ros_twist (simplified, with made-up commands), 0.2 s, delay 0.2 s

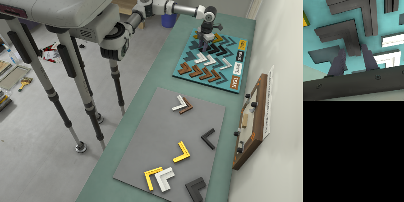R 619 408 37, 0 0 -100, 71 -70 0, 35. Base. Camera 721 -730 896, -22 58 -79, 93 36 0

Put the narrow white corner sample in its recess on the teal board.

twist: {linear: {x: -0.011, y: -0.220, z: 0.038}, angular: {x: 0.00, y: 0.00, z: 0.00}}
gripper: {position: 0.035}
cmd_vel: {linear: {x: 0.000, y: 0.000}, angular: {z: 0.00}}
